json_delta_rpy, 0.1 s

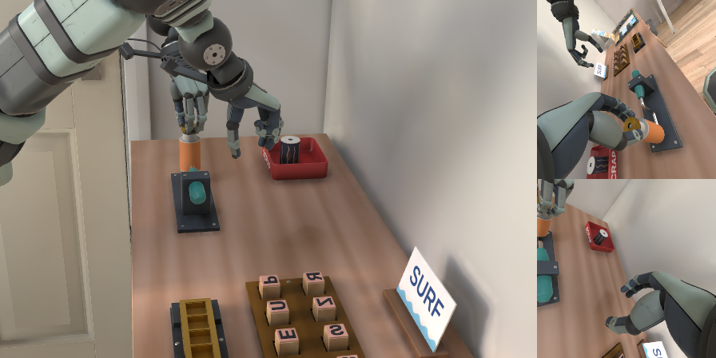R 456 -187 993, 0 0 -100, 98 18 0, 45, tips 13 10 104, 20 68 105, 5 68 105, -9 33 56. L 474 65 937, -1 0 -100, -3 100 0, 21, tips 14 -23 104, 20 -56 105, 5 -58 105, -8 -35 48. Base. Camera -70 -1038 1415, 50 75 -43, 84 -54 3

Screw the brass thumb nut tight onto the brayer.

{"right": {"position": {"x": 0.0, "y": -0.3, "z": -0.1}}, "left": {"position": {"x": 0.3, "y": 0.6, "z": 0.1}, "rotation": {"roll": 0.0, "pitch": -0.1, "yaw": -11.7}, "grip": 0.08, "thumb": {"thumb_x": -0.1, "thumb_y": 1.2, "thumb_z": 1.0}, "middle": {"middle_x": 0.0, "middle_y": -1.0, "middle_z": 1.0}}}
